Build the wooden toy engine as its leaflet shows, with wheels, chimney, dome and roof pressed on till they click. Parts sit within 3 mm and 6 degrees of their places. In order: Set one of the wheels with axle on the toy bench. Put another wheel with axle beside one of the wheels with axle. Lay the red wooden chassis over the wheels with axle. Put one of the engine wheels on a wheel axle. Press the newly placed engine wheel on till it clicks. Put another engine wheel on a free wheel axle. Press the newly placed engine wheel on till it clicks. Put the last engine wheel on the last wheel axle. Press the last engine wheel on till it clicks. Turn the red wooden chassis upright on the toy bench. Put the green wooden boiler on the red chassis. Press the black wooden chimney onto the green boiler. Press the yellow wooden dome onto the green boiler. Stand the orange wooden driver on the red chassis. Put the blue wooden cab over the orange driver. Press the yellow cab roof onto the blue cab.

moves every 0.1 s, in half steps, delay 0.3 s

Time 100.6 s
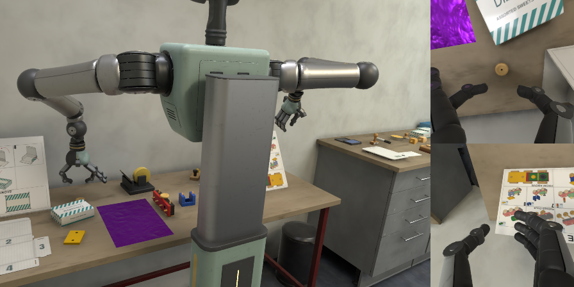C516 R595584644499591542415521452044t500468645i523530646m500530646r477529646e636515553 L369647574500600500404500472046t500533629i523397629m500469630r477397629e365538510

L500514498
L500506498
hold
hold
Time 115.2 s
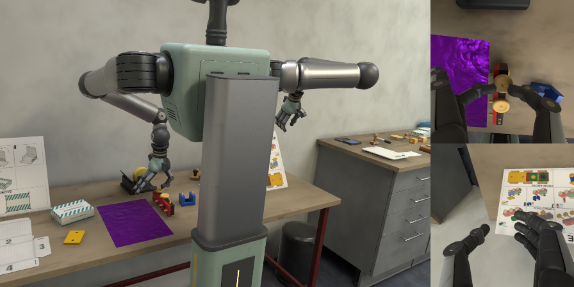C516 R595584644499591542415521452044t500468645i523530646m500530646r477529646e636515553 L452650579499600500586501552017t500518630i523402633m500483631r477398630e394541554

L500502498t500500501i500495496m500500501r500499500
L500504498t500500501
L498504498t500498501i500497497m500498501
L498504498i500497497
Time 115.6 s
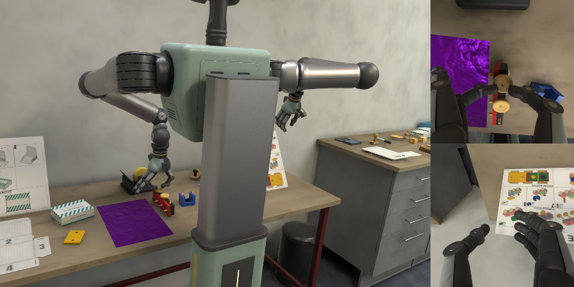C516 R595584644499591542415521452044t500468645i523530646m500530646r477529646e636515553 L452650579499600500586501552013t500518628i523402634m500487629r477397629e394541554

L498506498i500497497
L498506496i500497498
L498508496
L498510496i500497497m500499501
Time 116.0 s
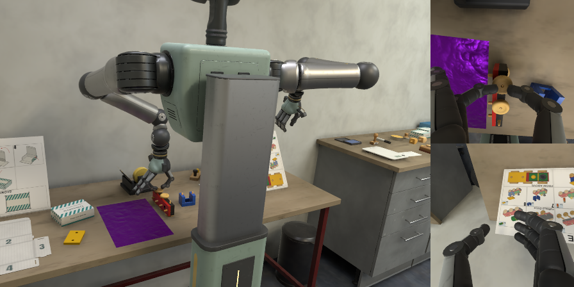C516 R595584644499591542415521452044t500468645i523530646m500530646r477529646e636515553 L452651579500600500586500552013t500516629i523401632m500486630r477397629e394541554

L496512496i500498498m500499502
L496512496
L498500498500500500500t500502502m500498503
Lt500502503
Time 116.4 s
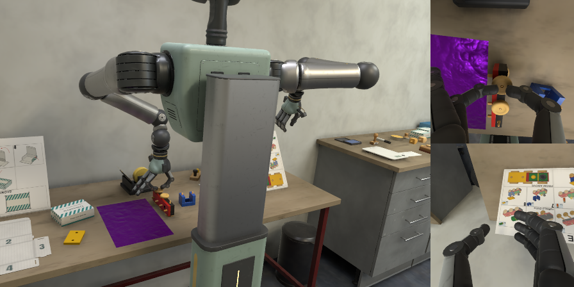C516 R595584644499591542415521452044t500468645i523530646m500530646r477529646e636515553 L452651579500600500586500552010t500515627i523398630m500487629r477397629e394542554

hold
L498500496t500502502m500498502
Lm500497502
hold
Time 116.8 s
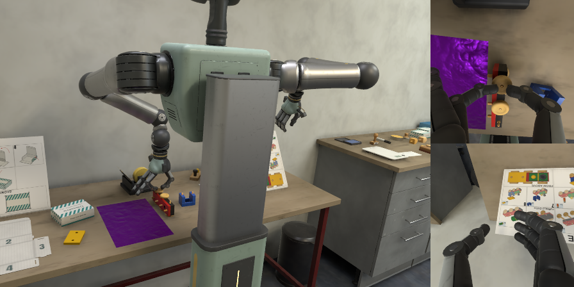C516 R595584644499591542415521452044t500468645i523530646m500530646r477529646e636515554 L452651579500600500586500552011t500515629i523397629m500486630r477397629e394542553

Rr500501501
Rt500497501i500505502m500503501r500506502
Rt500486504i500523503m500515503r500524503
Rt500473504i500551496m500530503r500550496
Rt500463500i500562484m500537499r500561484 Lt500502502m500497502
Rt500468497i500541486m500530497r500540486
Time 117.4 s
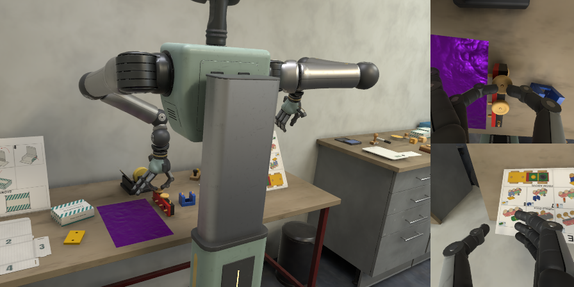C516 R595584644499591542415521452047t500467645i523533647m500531647r477533648e636515553 L452651579500600500586500552012t500516629i523397629m500486631r477397629e394542553

Rt500479496i500519489r500519489
Ri500510492r500512491 Lt500503501
Ri500509493
Rt500498499
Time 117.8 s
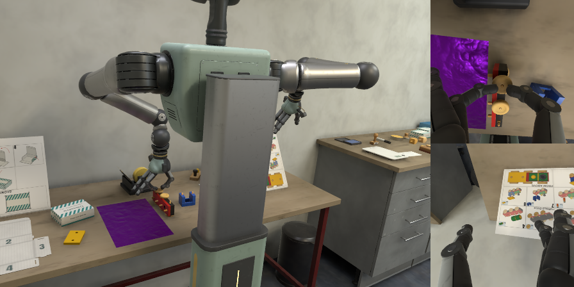C516 R595584644499591542415521452122t500431647i523593637m500570648r477593637e636515553 L452651579500600500586500552012t500516629i523397629m500486631r477397629e394542553

R494494501t500503499m500496500 L496498496
R483488506t500506500m500493500e496482522 L496492496
R464482519t500509500m500490500e492462541 L490478495t500501501m500498501
R440478534500498500500t500510499m500490499e485470573 L481458490t500499499m500501499
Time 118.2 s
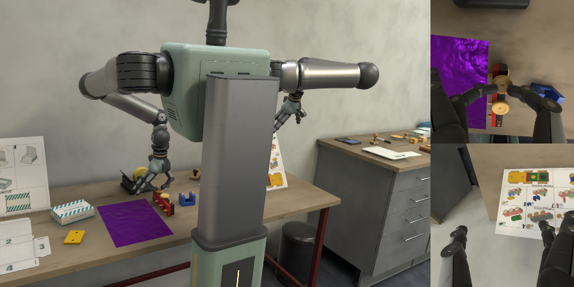C516 R595584644499591542415521452126t500425645i523603629m500574647r477602630e636515553 L452651579500600500586500552014t500517629i523397629m500486631r477397629e394542553

R419482548502496498500t500509499m500490499e478490598 L462446480502500502500t500498499
R404490559504494498500t500508499m500490499e469508613 L440440474503500506500
R395502562506492499500t500506500m500490500e458528620 L421442464505500509500m500501499
R395514562510492499500t500506500m500489500 L408450457507500511500
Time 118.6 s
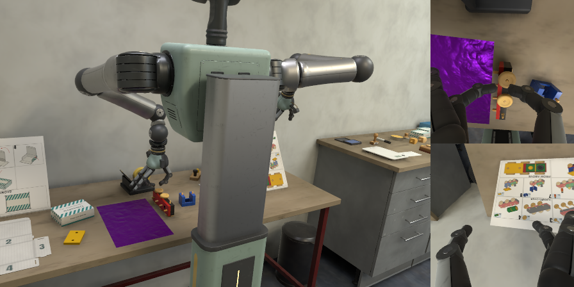C516 R585580650498591542415521451107t500436645i523603629m500561647r477602630e634510563 L449645578499600500586500552016t500518630i523397629m500484632r477397629e391538552

R398524560508492501500t500507500m500489498 L402458454509500513500
R400532558504492502500t500508500m500488493 L398464452509500515500
R402544559500492502500t500509500m500489489 L394470449509500515500
R408552557492492503500t500509499m500490487e423554583 L396474452509500515500
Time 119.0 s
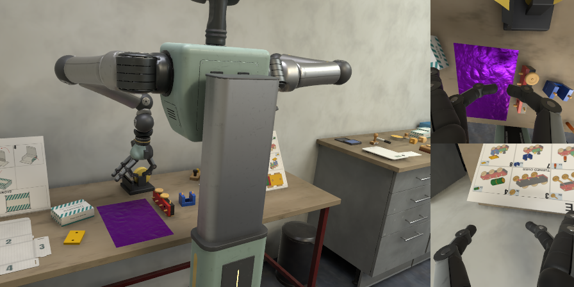C516 R563582665496589546419524447087t500443645i523603629m500548646r477602630e626516587 L431633570492600505586504552014t500517629i523397629m500485631r477397629e379528541

R412562556484490502500t500509495m500496493e416538578 L394476451509500515500
R416570554478490502500t500509492m500497495e406526575 L392478451509500515500
R423582547474490501500t500509489m500498498e399516570 L393480449509500515500
R433588544474492501500t500508488e396518560 L394482449509500513500
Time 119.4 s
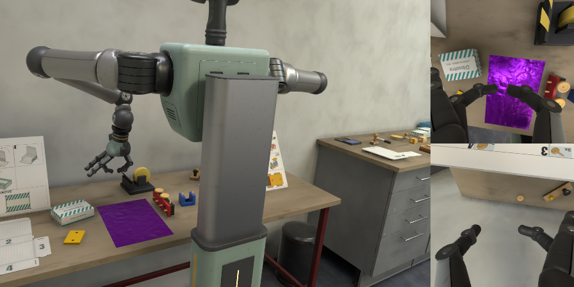C516 R541593678491590542421520441063t500453645i523603629m500533634r477602630e611529607 L407626560481598512585510552014t500517629i523397629m500485631r477397629e367521521

R444596539476492500500t500503494e393530548 L396482450509500513500
R453606529480490500500t500502496 L394482449507500513500e505518352
R466608523486492503500t500501498 L402486454507500513500
R476610518490494503500t500501501m500498499 L414488457505500509500
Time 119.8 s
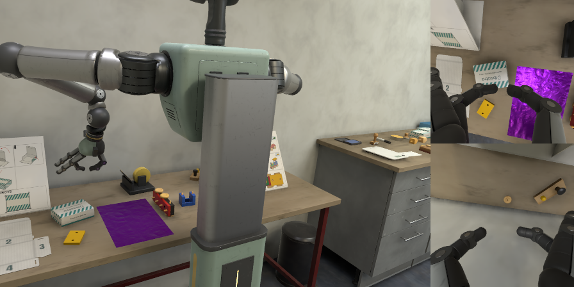C516 R525612689489597522426506433048t500465632i523603629m500531631r477602630e589534623 L384622550472594518584515553014t500517629i523397629m500485631r477397629e360519492

R485600513494494501500t500503503i500498502m500493498r500499501 L439490470503500506500
R491588507496496502500t500501500i500499500m500499500r500501499 L462492482
R498568504t500501498m500502501 L481496492
R502550500i500502498
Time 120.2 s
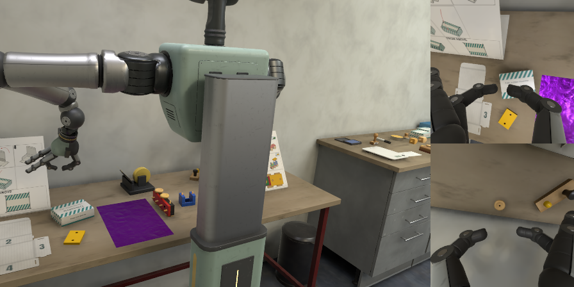C516 R516636694487599510430498428046t500466630i523603629m500530630r477602630e567543628 L363619540465591522582518554014t500517629i523397629m500485631r477397629e364523462

R502530500i500502498
R502516498
R502508496 L502498496
hold
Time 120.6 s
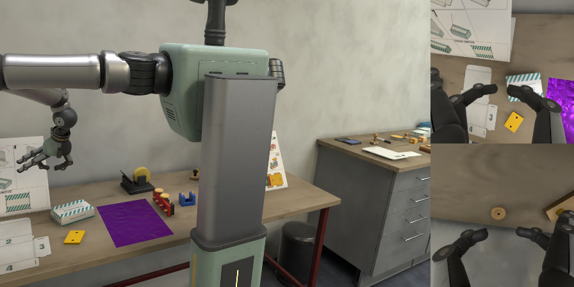C516 R515650695486599508431496428045t500468629i523599632m500530631r477601630e555550628 L359619539464591523582519554014t500517629i523397629m500485631r477397629e366524456

Ri500503498
hold
Ri500504496
hold
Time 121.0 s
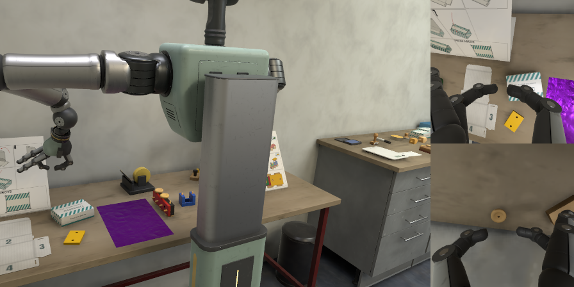C516 R515652695486599508431496428045t500467629i523598633m500530631r477601630e553551628 L359619539464591523582519553014t500517629i523397629m500485631r477397629e366524456

hold
hold
hold
L504498500
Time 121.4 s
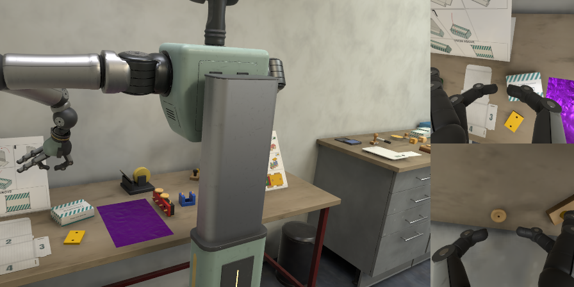C516 R515652695486599508431496428045t500467629i523602630m500530631r477601630e553551628 L359619539464591523582519553014t500517629i523397629m500485631r477397629e366524456

R504498498
hold
hold
hold
R500502496
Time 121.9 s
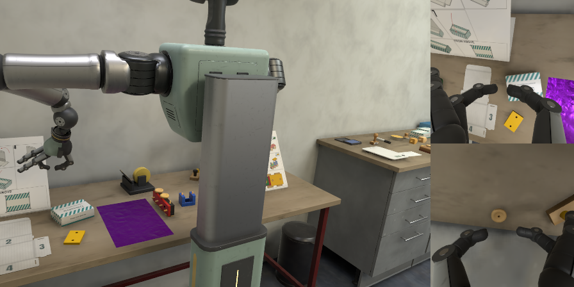C516 R516652695486599508431496428045t500467629i523602629m500530631r477601630e553551628 L360619539464591523582519553014t500517629i523397629m500485631r477397629e366524456

R502508498
R502520502
R502528502
R500530500
R502528502
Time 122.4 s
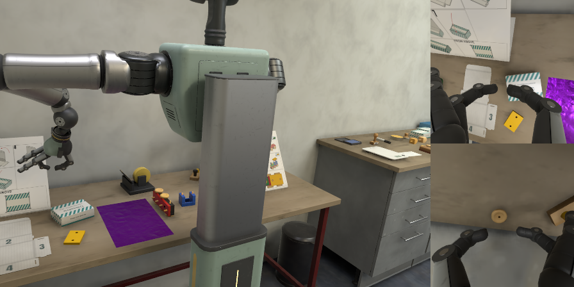C516 R516653696486599508431496428045t500467629i523602629m500530631r477601630e552552627 L360619539464591523582519553014t500517629i523397629m500485631r477397629e366524456

R500524504
R497514506502498500500
R504516496e506508497
R505514492e512504499
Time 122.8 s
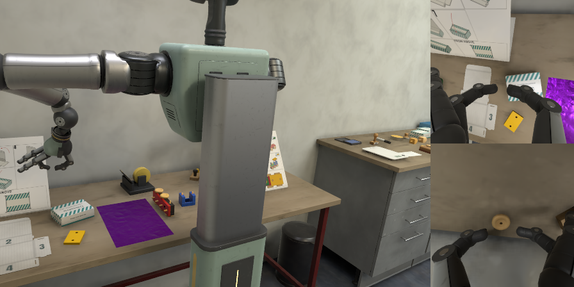C516 R516661697486599508431496428045t500467629i523602629m500530631r477601630e537556625 L360619539464591523582519553014t500517629i523397629m500485631r477397629e366524456

R507508495e506502499
Re500502498
hold
hold
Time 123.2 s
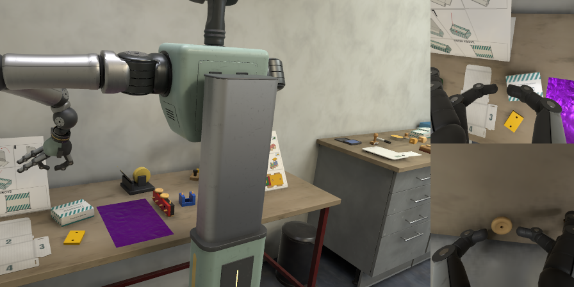C516 R515664697486599508432496427045t500467629i523602629m500530631r477601630e535557624 L359619539464591523582519553014t500517629i523397629m500485631r477397629e366524456

hold
hold
hold
R505498492
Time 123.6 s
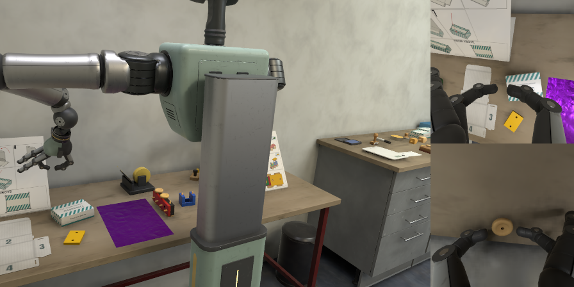C516 R515665697486599508432496427045t500467629i523602629m500530631r477601630e536557624 L359619539464591523582519553014t500517629i523397629m500485631r477397629e366524456

hold
hold
R501496494
hold
hold
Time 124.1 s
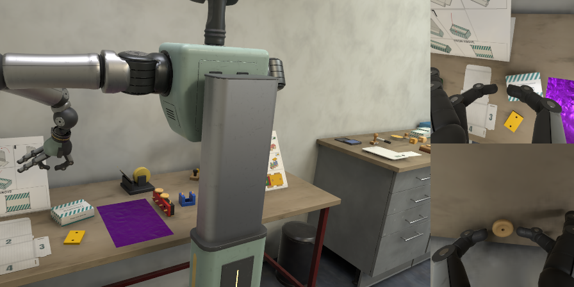C516 R516665697486599508431496427045t500467629i523602629m500530631r477601630e537557624 L360619539464591523582519553014t500517629i523397629m500485631r477397629e366524456

R502498496
R502502496
R501504494
R501504494
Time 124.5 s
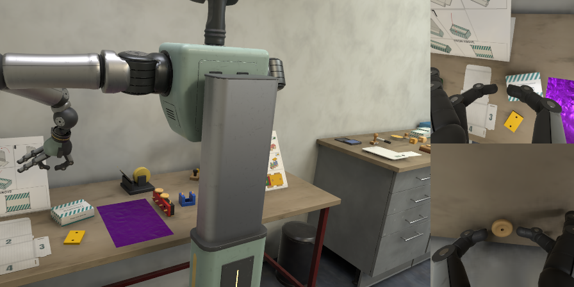C516 R516665697486599508432496427045t500467629i523602629m500530631r477601630e537557624 L359619539464591523582519553014t500517629i523397629m500485631r477397629e366524456

R502504496
R502504496
R503496494
Rt500499501
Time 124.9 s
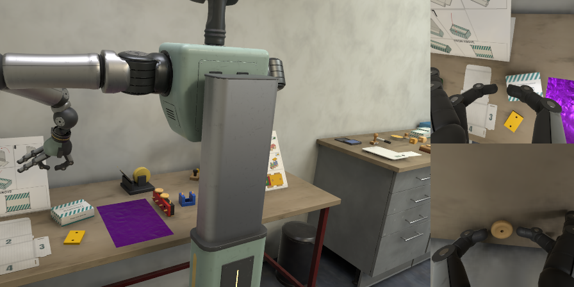C516 R515666697486599508432496427045t500467629i523602629m500530631r477601630e535558623 L359619539464591523582519553014t500517629i523397629m500485631r477397629e366524456

R502496496
hold
hold
hold
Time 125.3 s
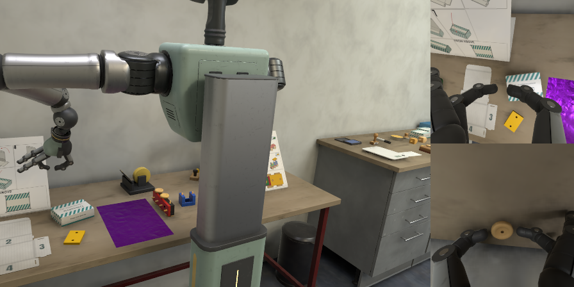C516 R516667697486599508432496427045t500468629i523602629m500530631r477601630e535559623 L359619539464591523582519553014t500517629i523397629m500485631r477397629e366524456

Rt500504501m500497500
Rt500508500m500494500
Rt500511500m500490500
Rt500505500m500495500
Rt500501499i500499501m500497498r500500499
Rt500503498i500496504m500492496r500497502
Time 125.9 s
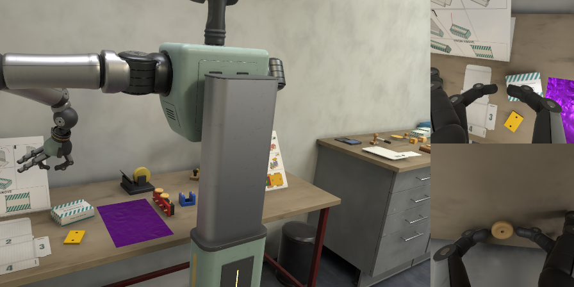C516 R516666697486599508432496427040t500470629i523602629m500528631r477601630e535559623 L360619539464591523582519553014t500517629i523397629m500485631r477397629e366524456

Rt500506497i500494505m500488494r500495504
Rt500506497i500494505m500489495r500494504
Rt500508497i500494505m500488496r500496503
Ri500494505r500497502
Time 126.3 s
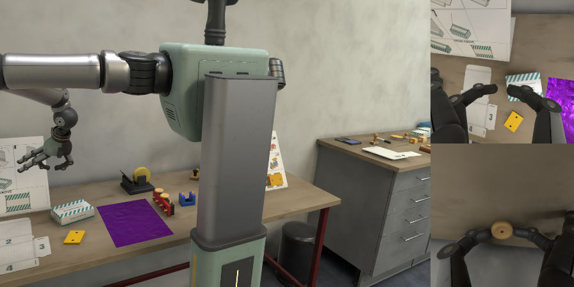C516 R516666697486599508432496427032t500474629i523602630m500524630r477598633e535559623 L359619539464591523582519553014t500517629i523397629m500485631r477397629e366524456

Ri500494505
Ri500492505
hold
R504498496
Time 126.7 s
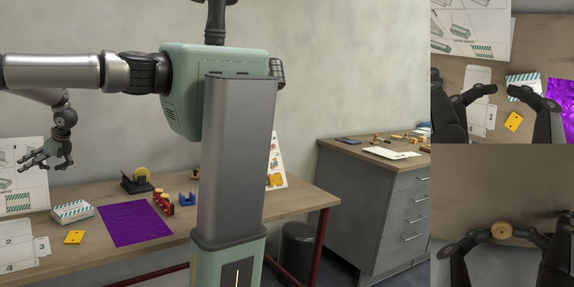C516 R515666697486599508432496427031t500475629i523597634m500523630r477589640e535559623 L359619539464591523582519553014t500517629i523397629m500485631r477397629e366524456

R504492496i500493504r500502499e515488508
R504480496e536472518
R505456494500502500500i500493504e558454526
R501428492i500493504e574438527
